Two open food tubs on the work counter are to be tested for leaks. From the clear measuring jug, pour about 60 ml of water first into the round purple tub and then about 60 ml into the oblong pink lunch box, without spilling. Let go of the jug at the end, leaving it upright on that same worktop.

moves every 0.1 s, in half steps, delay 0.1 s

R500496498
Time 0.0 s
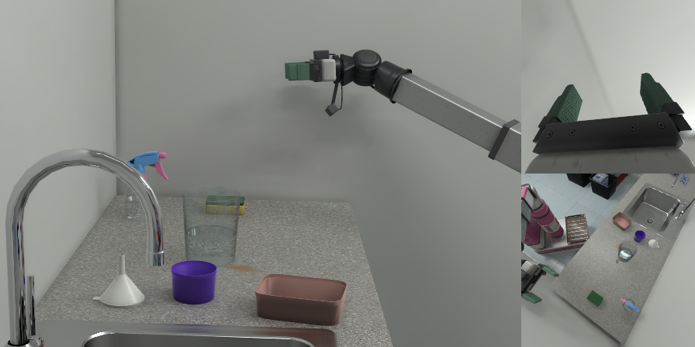C514 R516570783400507496504491400094e584574772

R501498496502500500500
R501500496506498499500
R499504494515496497500
R496506491521494496500
R495510487527492495500
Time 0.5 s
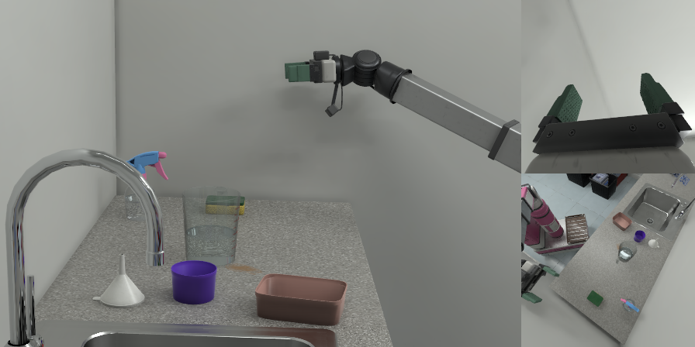C514 R515571782401509494506498400094e583574772

R493514484534490495500
R493514482538488495500
R493514482538488495500
R493514482536488495500
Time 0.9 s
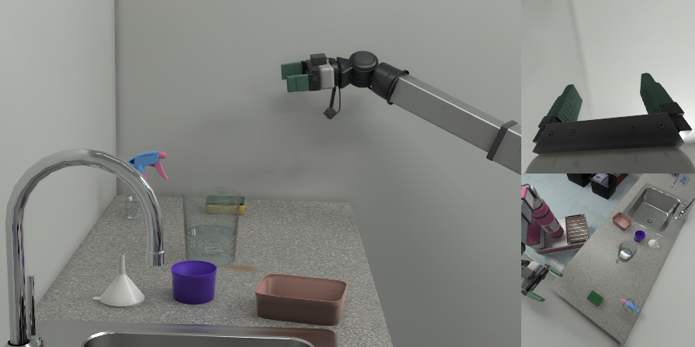C514 R514574780402514490513522403094e581575772

R492516480536486495500
R490516480536484495500
R490516480535484497500
R490514480535484497500
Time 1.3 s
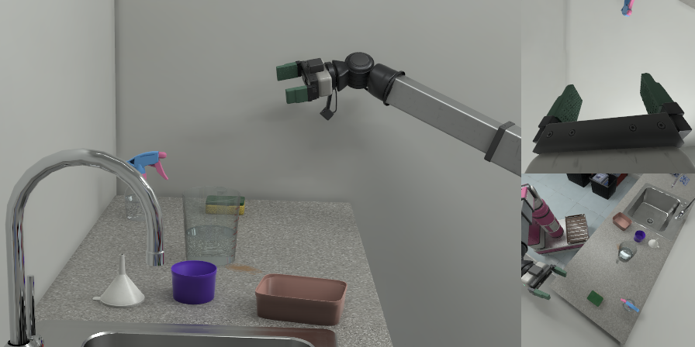C514 R512578776404521484524546414094e578576771

R492514480535484497500
R490516478535484497500
R490516478535484499500
R488516477533482499500
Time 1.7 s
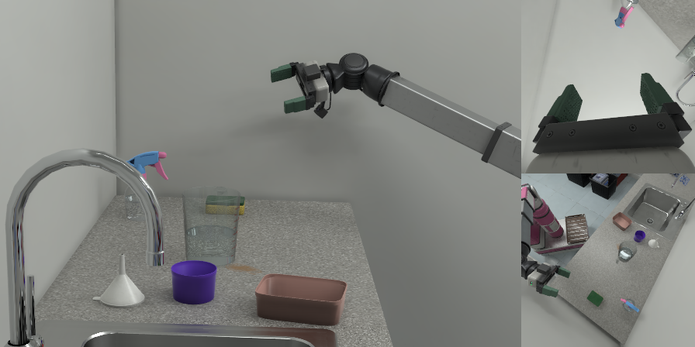C514 R509583771406528479535567435094e575576770

R488516477533480499500
R489516475533480499500
R489514475533480500500
R489514475533480500500
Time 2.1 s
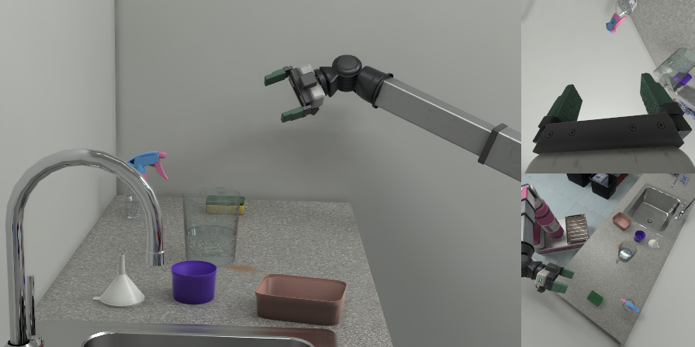C514 R507586768410534473542579455094e571577768

R489516475533480500500
R489516475532478502500
R489514475532478502500
R489514475532478502500
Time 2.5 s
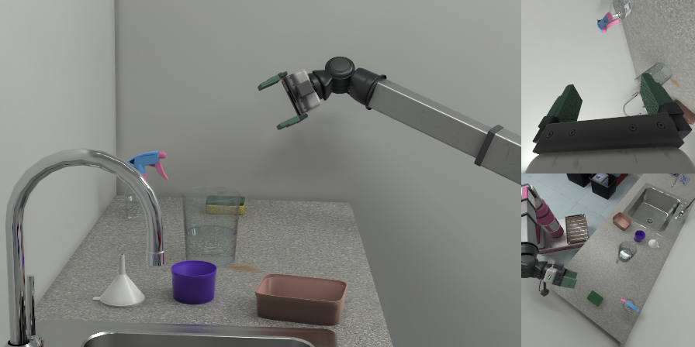C514 R504591762414540468546587486094e567578766

R487514473530476502500
R487514473530476502500
R487514473530476502500
R487514473530474504500
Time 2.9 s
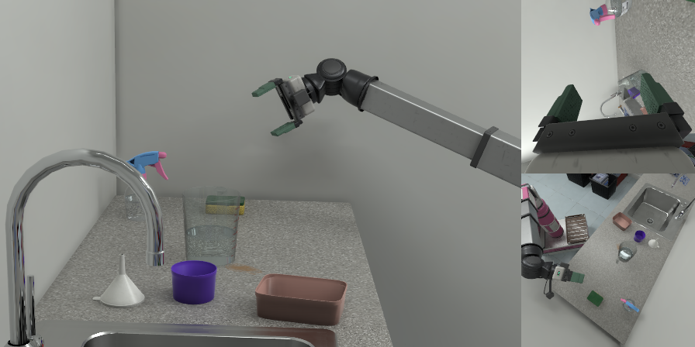C514 R501594757420547463545588514094e562578764

R487516473528474504500
R489516473528474504500
R489514473528474504500
R487514473527474506500
